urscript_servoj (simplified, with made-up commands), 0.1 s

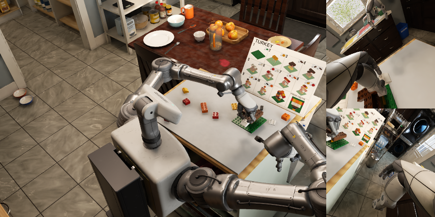R joints 104 87 -99 130 -112 59 -106, 503 -260 156, 0 0 -100, 100 0 0, 74, tips 11 6 134, 25 96 135, 7 96 135, -11 43 71. L joints 73 52 -65 110 95 -56 -14, 608 53 98, 0 1 -100, -12 99 1, 9, tips 17 -33 123, 18 -67 124, 7 -48 72, -11 -44 64. Torso joints 706. Base. Camera -313 -732 1291, 38 64 -67, 80 -59 -11
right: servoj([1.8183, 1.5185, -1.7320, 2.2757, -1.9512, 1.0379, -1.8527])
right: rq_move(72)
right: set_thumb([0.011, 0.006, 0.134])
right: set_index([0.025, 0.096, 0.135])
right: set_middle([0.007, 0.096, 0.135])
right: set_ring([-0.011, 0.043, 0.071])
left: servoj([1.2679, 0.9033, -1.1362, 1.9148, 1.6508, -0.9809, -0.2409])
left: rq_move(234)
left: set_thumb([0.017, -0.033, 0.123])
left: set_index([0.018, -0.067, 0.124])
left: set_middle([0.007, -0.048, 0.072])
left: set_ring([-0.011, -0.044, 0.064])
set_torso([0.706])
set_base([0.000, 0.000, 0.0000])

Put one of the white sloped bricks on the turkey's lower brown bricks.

right: servoj([1.8242, 1.5214, -1.7300, 2.2735, -1.9411, 1.0403, -1.8606])
right: rq_move(71)
right: set_thumb([0.012, 0.005, 0.134])
right: set_index([0.026, 0.096, 0.135])
right: set_ring([-0.011, 0.044, 0.071])
left: servoj([1.3023, 0.9246, -1.1127, 1.8312, 1.7544, -1.0258, -0.3425])
left: rq_move(255)
left: set_thumb([0.017, -0.037, 0.122])
left: set_index([0.018, -0.063, 0.123])
left: set_ring([-0.011, -0.045, 0.064])
set_torso([0.703])
